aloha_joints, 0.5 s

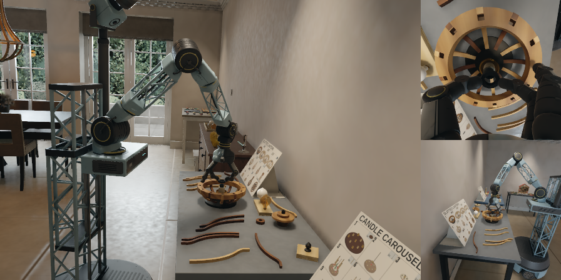R joints 13 42 43 118 -44 39 -116, 583 206 125, -3 1 -100, -100 8 3, 30, tips 0 -29 158, 30 96 176, 0 25 160, -30 94 176. Torso joints 493. Base. Camera 654 -1475 674, -8 98 -20, 99 10 5
[0.235, 0.729, 0.753, 2.065, -0.776, 0.676, -2.019, 0.20, 0.000, -0.029, 0.158, 0.030, 0.096, 0.176, 0.000, 0.025, 0.160, -0.030, 0.094, 0.176, 0.493, 0.000, 0.000, 0.000]

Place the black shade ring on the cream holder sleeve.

[0.225, 0.738, 0.737, 2.066, -0.791, 0.666, -2.007, 0.10, 0.000, -0.025, 0.156, 0.030, 0.095, 0.176, 0.000, 0.017, 0.157, -0.030, 0.094, 0.176, 0.493, 0.000, 0.000, 0.000]
